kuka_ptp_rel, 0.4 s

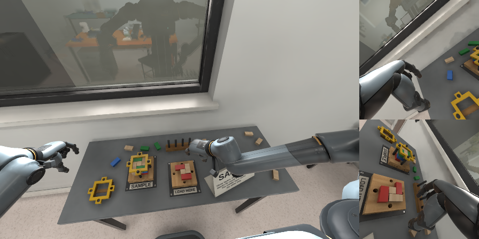R joints 57 76 -104 127 0 -31 63, 449 -135 915, 18 -11 -98, 63 78 3, 40, tips 17 7 124, 27 85 125, 6 43 74, -13 40 66. L joints -24 60 7 130 43 -59 27, 454 395 997, 0 -1 -100, -100 1 0, 40, tips 17 -7 124, 27 -85 125, 6 -43 75, -13 -41 66. Torso joints 761. Base. Camera 130 -11 1516, 68 -9 -72, -13 -99 0

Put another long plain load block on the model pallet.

R: PTP_REL {A1 -2.61, A2 -1.40, A3 4.77, A4 -9.90, A5 10.01, A6 1.54, A7 9.44}
R: GRIP(40.6)
L: GRIP(40.6)
